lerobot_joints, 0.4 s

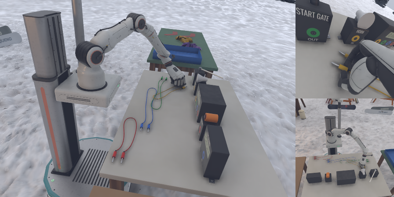R joints -55 61 73 -68 59 114, 584 507 -3, 11 13 -99, 81 -59 1, 5, tips 24 48 154, 25 86 157, 9 62 106, -14 57 94, -30 56 85. Torso joints 542. Base. Camera 459 -956 716, -6 86 -51, 99 12 8
{"j1.pos": -54.7, "j2.pos": 61.2, "j3.pos": 72.8, "j4.pos": -67.9, "j5.pos": 58.9, "j6.pos": 114.3, "grip.pos": 3, "thumb_x.pos": 24.5, "thumb_y.pos": 47.7, "thumb_z.pos": 154.4, "index_x.pos": 25.3, "index_y.pos": 85.6, "index_z.pos": 156.6, "middle_x.pos": 9.2, "middle_y.pos": 61.5, "middle_z.pos": 105.5, "ring_x.pos": -13.9, "ring_y.pos": 57.3, "ring_z.pos": 93.9, "little_x.pos": -30.4, "little_y.pos": 55.5, "little_z.pos": 84.7, "t1.pos": 541.5, "forward.pos": 0.0, "left.pos": 0.0, "turn_left.pos": 0.0}

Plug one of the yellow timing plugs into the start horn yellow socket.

{"j1.pos": -54.7, "j2.pos": 61.3, "j3.pos": 72.7, "j4.pos": -67.9, "j5.pos": 58.9, "j6.pos": 114.4, "grip.pos": 0, "thumb_x.pos": 24.5, "thumb_y.pos": 52.7, "thumb_z.pos": 154.4, "index_x.pos": 26.3, "index_y.pos": 80.6, "index_z.pos": 156.6, "middle_x.pos": 9.1, "middle_y.pos": 61.5, "middle_z.pos": 105.6, "ring_x.pos": -13.9, "ring_y.pos": 57.3, "ring_z.pos": 94.1, "little_x.pos": -30.2, "little_y.pos": 55.3, "little_z.pos": 84.6, "t1.pos": 541.4, "forward.pos": 0.1, "left.pos": 0.1, "turn_left.pos": 0.0}
